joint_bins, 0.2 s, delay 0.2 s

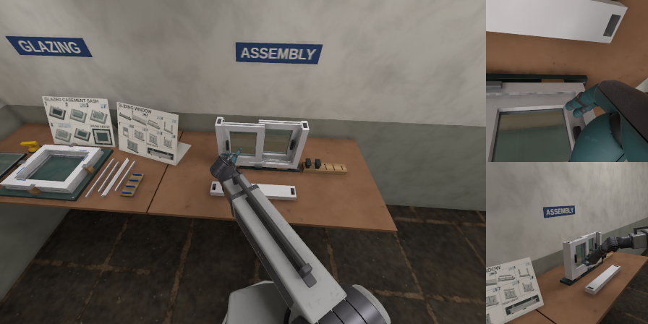R joints -34 83 52 -39 -42 -87, 676 272 202, 92 -36 -12, 10 52 -85, 89, tips 15 -5 122, 24 100 120, 6 100 123, -9 31 79, -18 33 71. Torso joints 695. Base. Head 5 48. Camera 32 179 873, 67 6 -74, 9 -100 0

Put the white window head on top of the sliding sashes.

131 128 128 138 127 148 245 128 128 128 128 128 128 128 128 128 128 128 128 128 128 128 128 128 128 128 128 128
